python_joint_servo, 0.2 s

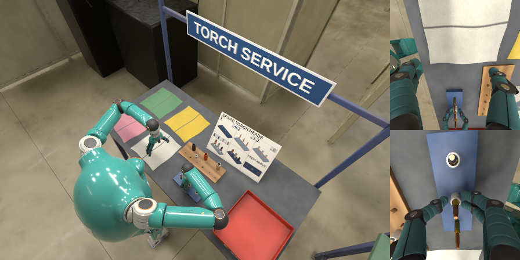R joints 71 69 -70 132 80 -83 -101, 328 -200 894, 1 0 -100, -100 1 -1, 23, tips 0 -21 145, 12 18 146, -12 20 146. L joints 82 49 -58 123 -88 99 84, 341 94 988, -1 -1 -100, 100 -10 -1, 126, tips 0 75 145, 12 -74 147, -12 -74 147. Torso joints 483. Base. Camera 6 -566 2166, 41 41 -82, 70 -71 0
right.servo_j([1.247, 1.204, -1.228, 2.298, 1.397, -1.444, -1.757])
right.gripper.move(0.023)
right.move_thumb(0.000, -0.021, 0.145)
right.move_index(0.012, 0.018, 0.146)
right.move_middle(-0.012, 0.020, 0.146)
left.servo_j([1.429, 0.864, -1.018, 2.147, -1.536, 1.728, 1.469])
left.gripper.move(0.126)
left.move_thumb(0.000, 0.075, 0.145)
left.move_index(0.012, -0.074, 0.147)
left.move_middle(-0.012, -0.074, 0.147)
torso.move(0.483)
base.move(0.000, 0.000, 0.000)

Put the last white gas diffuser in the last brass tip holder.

right.gripper.move(0.025)
right.move_thumb(0.000, -0.022, 0.145)
right.move_index(0.012, 0.021, 0.146)
right.move_middle(-0.012, 0.021, 0.146)
